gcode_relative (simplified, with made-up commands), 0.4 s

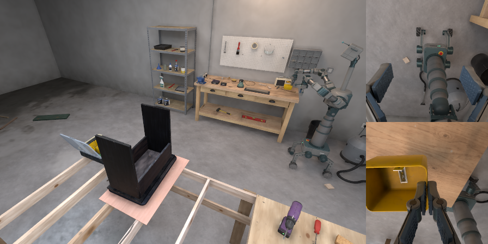R 474 -558 1057, 2 0 -100, -96 -26 -2, 2. L 442 97 1153, 0 0 -100, 0 -100 0, 96. Base. Camera 968 2716 2076, 34 -78 -52, -92 -40 0

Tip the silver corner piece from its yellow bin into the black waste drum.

T1 G91 G1 X-70.2 Y-21.7 Z49.1 A0.0 B0.1 C-22.6 S0.0
